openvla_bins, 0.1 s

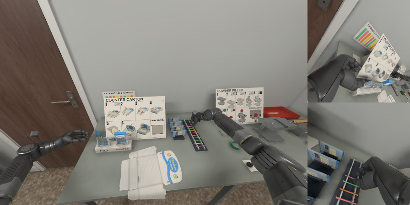R 300 167 804, -21 82 54, -1 -55 83, 2, tips 15 34 125, 16 59 126, 6 44 74, -10 40 66, -21 39 60. L -414 204 617, 98 10 19, 13 41 -90, 30, tips 15 -24 125, 21 -69 126, 4 -69 125, -12 -70 122, -27 -72 109. Base. Camera 1439, 0 -84 -54

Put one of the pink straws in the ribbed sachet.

128 128 128 128 128 128 6 128 128 128 128 128 128 128 128 128 128 128 128 128 128 128 128 128 128 128 128 128 78 128 128 128 128 128 128 128 128 128 128 128 128 128 128 128 128 128 128
